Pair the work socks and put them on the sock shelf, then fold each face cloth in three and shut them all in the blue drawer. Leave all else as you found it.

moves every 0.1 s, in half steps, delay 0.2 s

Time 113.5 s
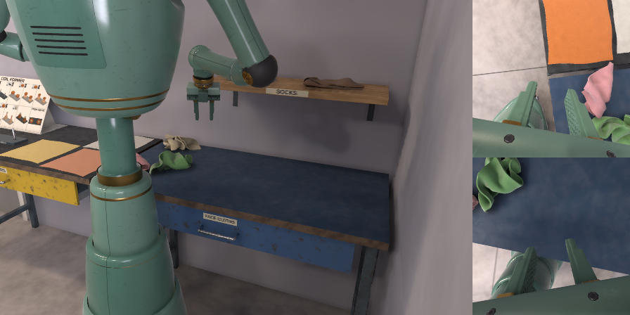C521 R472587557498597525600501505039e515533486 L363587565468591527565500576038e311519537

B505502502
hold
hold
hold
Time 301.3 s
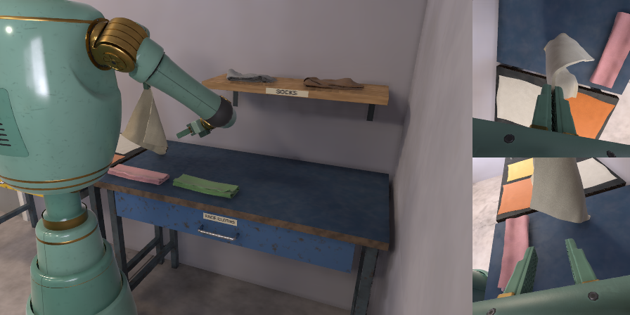C521 R445613594422550537543500590039e487566504 L407573625506599515463516409003e336530594

hold
hold
hold
hold
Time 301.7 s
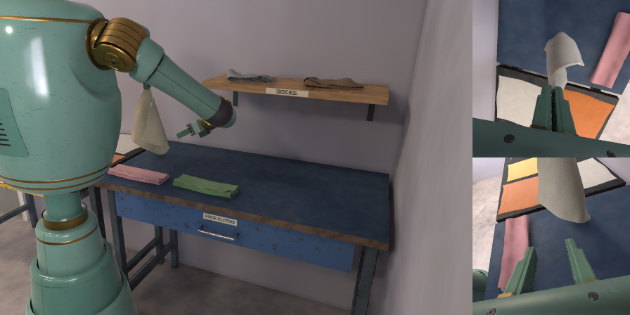C521 R445613594422550537543500590039e487566504 L407573625506599515463516409003e336530594

hold
hold
hold
hold
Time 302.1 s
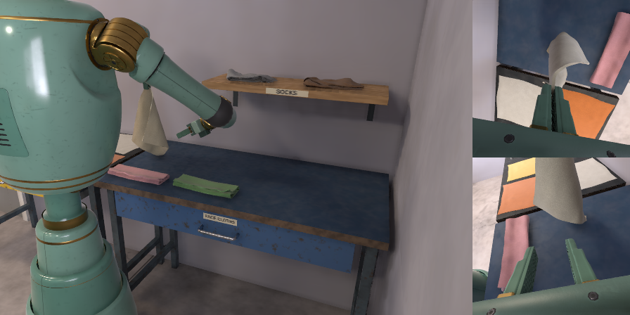C521 R445613594422550537543500590039e487566504 L407573625506599515463517409003e336530594

hold
hold
hold
hold
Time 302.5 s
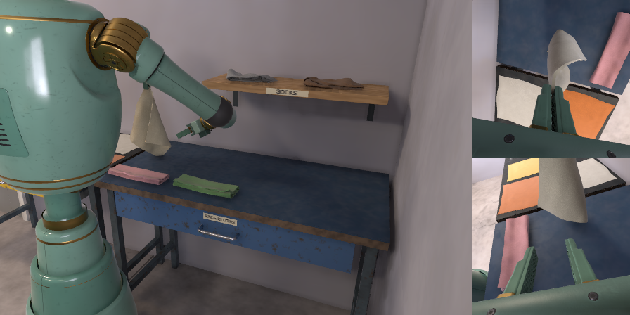C521 R445613594422550537543500590039e487566504 L407573625506599515463517409003e336530594

hold
hold
hold
hold
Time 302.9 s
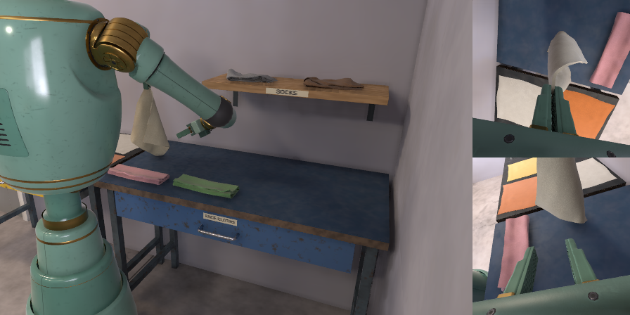C521 R445613594422550537543500590039e487566504 L407573625506599515463517409003e336530594

hold
hold
hold
hold
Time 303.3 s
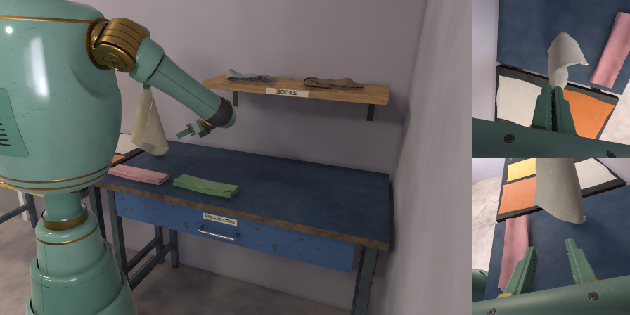C521 R445613594422550537543500590039e487566504 L407573625506599515463517409003e336530594

hold
hold
hold
hold
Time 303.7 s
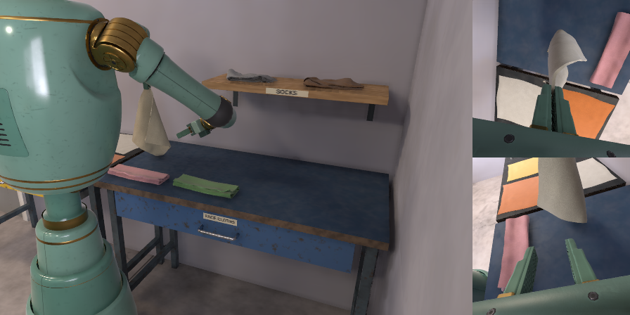C521 R445613594422550537543500590039e487566504 L407573625506599515463517409003e336530594

hold
hold
hold
hold
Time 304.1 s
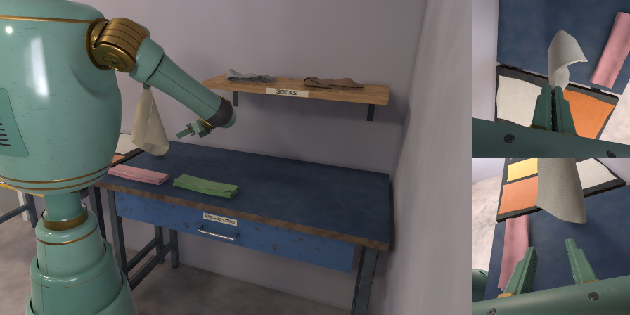C521 R445613594422550537543500590039e487566504 L407573625506599515463517409003e336530594

hold
hold
hold
hold
